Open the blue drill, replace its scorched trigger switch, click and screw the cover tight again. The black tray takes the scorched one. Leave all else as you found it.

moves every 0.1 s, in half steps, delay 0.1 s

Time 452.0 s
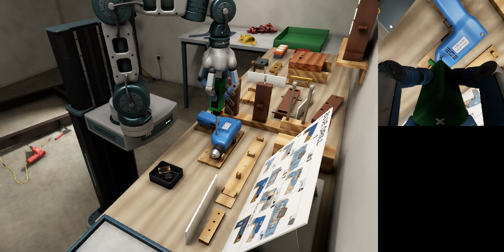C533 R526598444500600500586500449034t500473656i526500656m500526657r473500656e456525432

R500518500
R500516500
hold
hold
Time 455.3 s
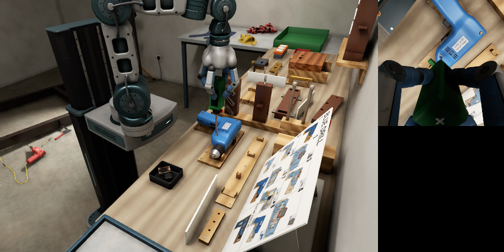C533 R526597444500600501585501447034t500473656i526500656m500526657r473500656e455525432

R500516500
R500518500
hold
hold
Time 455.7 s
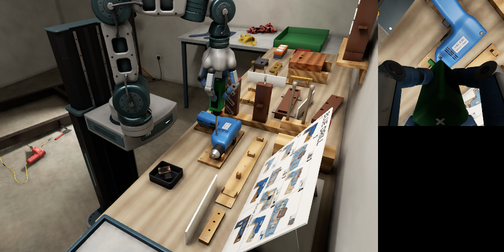C533 R526598444500600501585500447034t500473656i526500656m500526657r473500656e456525432

R500516498
hold
hold
hold
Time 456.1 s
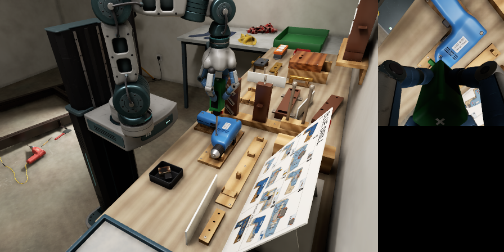C533 R526598444500600501585500447034t500473656i526500656m500526657r473500656e456525432

hold
hold
hold
hold
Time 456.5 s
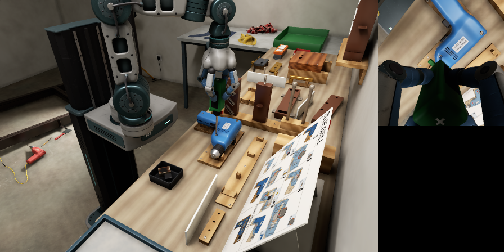C533 R526598444500600501585500447034t500473656i526500656m500526657r473500656e456525432

hold
hold
hold
hold
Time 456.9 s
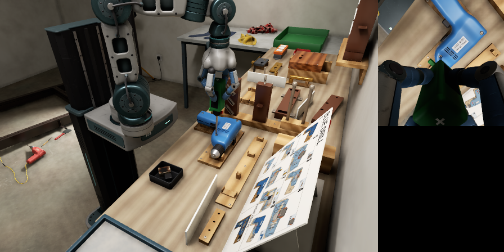C533 R526598444500600501585500447034t500473656i526500656m500526657r473500656e456525432

hold
hold
hold
hold
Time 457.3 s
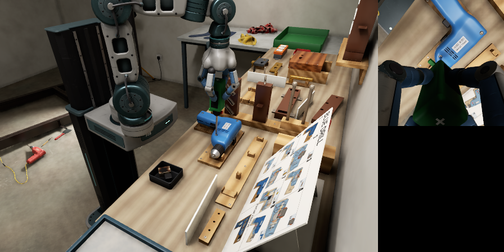C533 R526598444500600501585500447034t500473656i526500656m500526657r473500656e456525432

hold
hold
hold
hold
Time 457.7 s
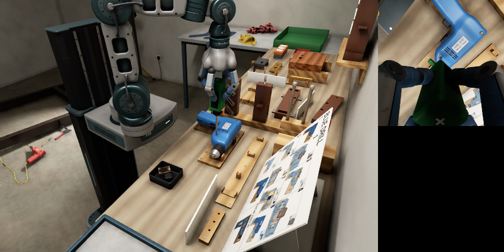C533 R526598444500600501585500447034t500473656i526500656m500526657r473500656e456525432

hold
hold
hold
hold
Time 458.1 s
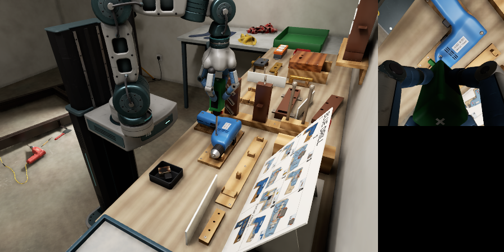C533 R526598444500600501585500447034t500473656i526500656m500526657r473500656e456525432

hold
hold
hold
hold
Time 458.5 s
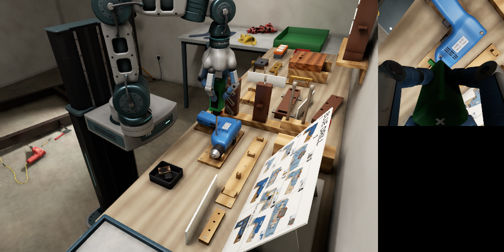C533 R526598444500600501585500447034t500473656i526500656m500526657r473500656e456525432

hold
hold
hold
hold
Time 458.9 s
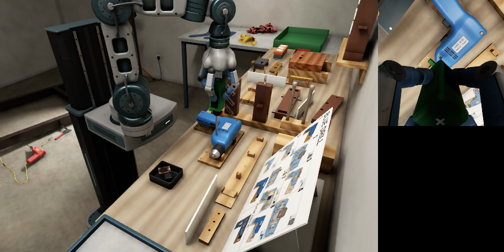C533 R526598444500600501585500447034t500473656i526500656m500526657r473500656e456525432

hold
hold
hold
hold
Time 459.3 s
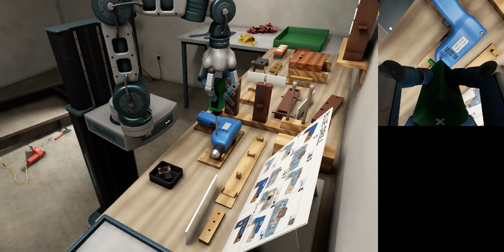C533 R526598444500600501585500447034t500473656i526500656m500526657r473500656e456525432

hold
hold
hold
hold
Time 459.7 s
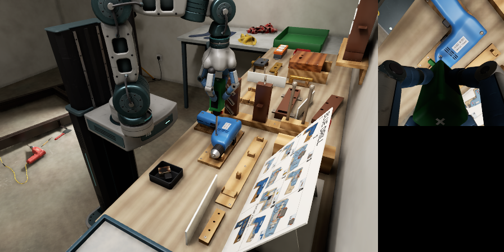C533 R526598444500600501585500447034t500473656i526500656m500526657r473500656e456525432

hold
hold
hold
hold
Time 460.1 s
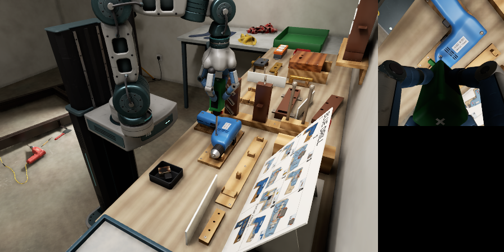C533 R526598444500600501585500447034t500473656i526500656m500526657r473500656e456525432

hold
hold
hold
R498498500
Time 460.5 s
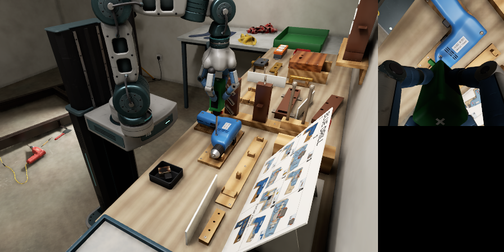C533 R526598444500600501585500447034t500473656i526500656m500526657r473500656e456525432

R498480500
R500468500
R500464502
R497470510
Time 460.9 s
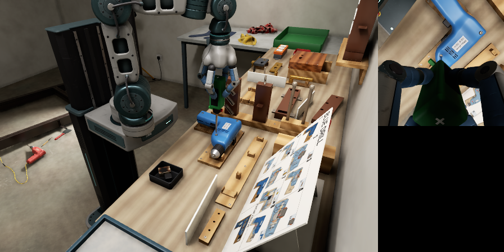C533 R526595444500600501585501447034t500473656i526500656m500526657r473500656e455525432

R494476526
R483482571
R469488614498500502500
R464494638
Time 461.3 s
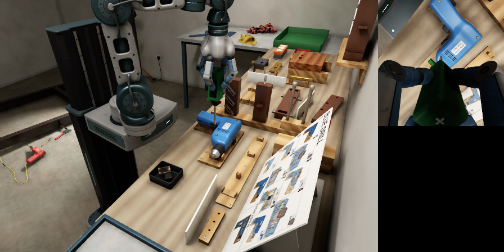C533 R523590454500600501585501447034t500473656i526500656m500526657r473500656e455526432

R464498638
R469500618
R477502593
R488506553
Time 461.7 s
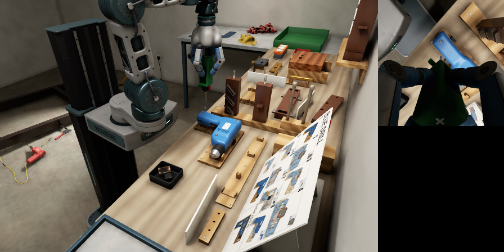C533 R517589480499600499585500447034t500473656i526500656m500526657r473500656e463526434

R495508520
hold
hold
R502500498
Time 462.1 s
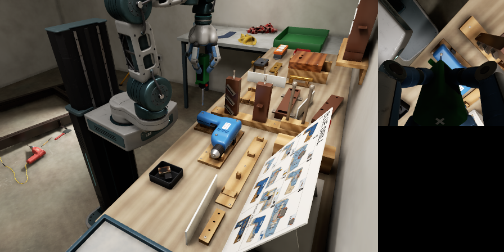C533 R515591485499600500585501447034t500473656i526500656m500526657r473500656e464526435

hold
hold
R500502500
R498512496502500498500
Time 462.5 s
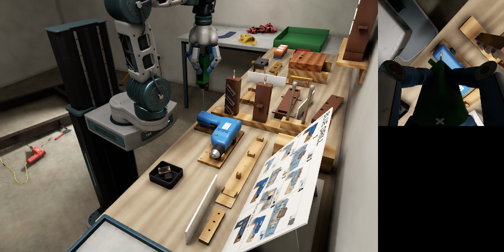C533 R516591484499600500585501447034t500473656i526500656m500526657r473500656e464526435

R498522496
R498526496
R500528500
R500530500
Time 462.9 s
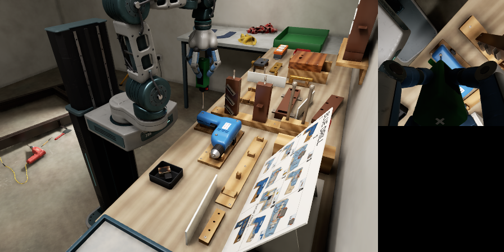C533 R516596484500600501585501447034t500473656i526500656m500526657r473500656e463526434

R498526498
R498522498
hold
R500518500
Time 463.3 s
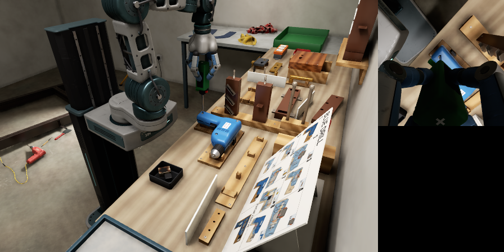C533 R515597484500600501585500447034t500473656i526500656m500526657r473500656e463526434

R500516498
hold
hold
R500516500
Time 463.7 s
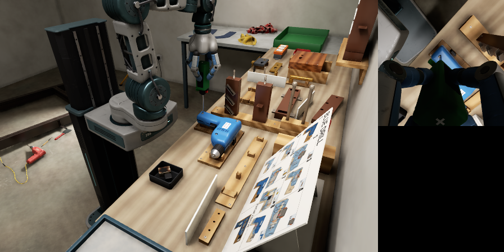C533 R516597484500600501584500447034t500473656i526500656m500526657r473500656e463526434

R500514500
hold
hold
hold
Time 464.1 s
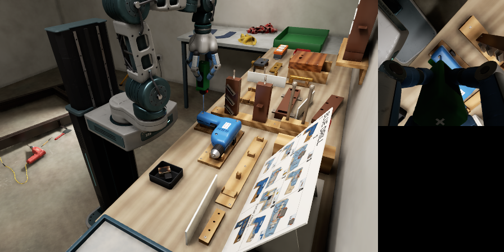C533 R516597484500600501585500447034t500473656i526500656m500526657r473500656e463526434

hold
R500516498
hold
hold
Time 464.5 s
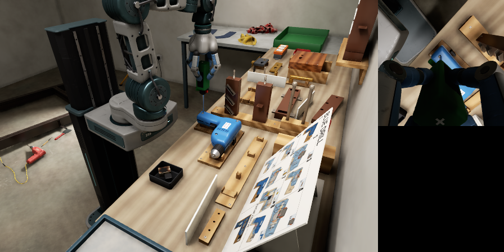C533 R516597484500600501584500447034t500473656i526500656m500526657r473500656e463526434

hold
hold
hold
hold
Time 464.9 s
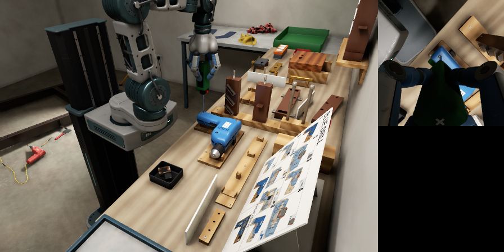C533 R516597484500600502585500447034t500473656i526500656m500526657r473500656e463526434

hold
hold
R498516498
hold
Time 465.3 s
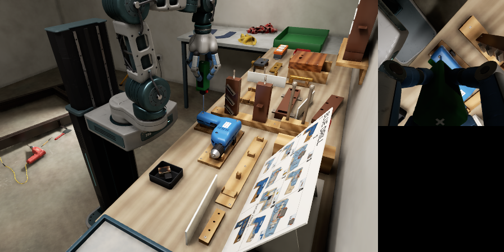C533 R516597484500600502584501446034t500473656i526500656m500526657r473500656e463526434

hold
hold
hold
hold
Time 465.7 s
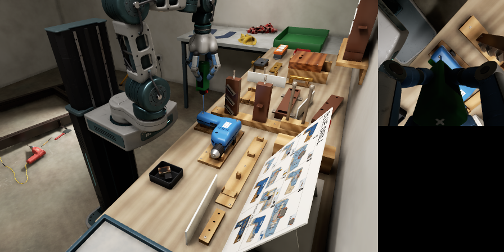C533 R516597484500600502584500446034t500473656i526500656m500526657r473500656e463526434

hold
hold
hold
hold
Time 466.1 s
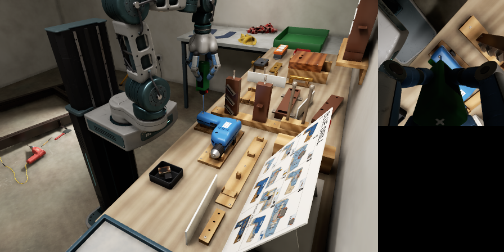C533 R516597484500600502584500446034t500473656i526500656m500526657r473500656e463526434

hold
hold
hold
R500514500
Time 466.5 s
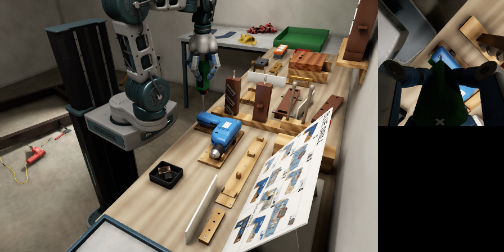C533 R516597484500600502584500446034t500473656i526500656m500526657r473500656e463526434

R500510500
R498504498
R498500498
R498496498
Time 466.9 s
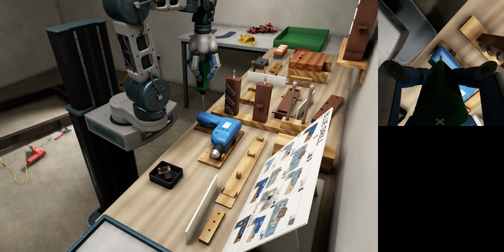C533 R516597484500600501585501447034t500473656i526500656m500526657r473500656e463526434

R500490500
R500486500
R500486500
R500486500
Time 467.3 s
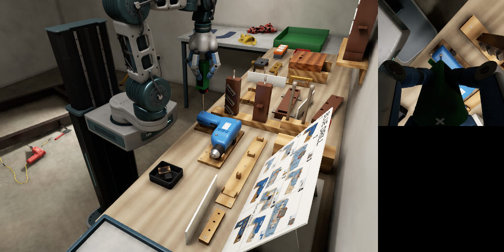C533 R515596484500600501585501447034t500473656i526500656m500526657r473500656e463526434

R500486500
R500488500
R500490500
hold
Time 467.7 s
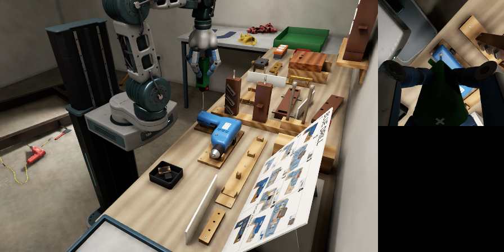C533 R516593484500600501585501447034t500473656i526500656m500526657r473500656e463526434

hold
R500498500
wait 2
R500502500
R500510502
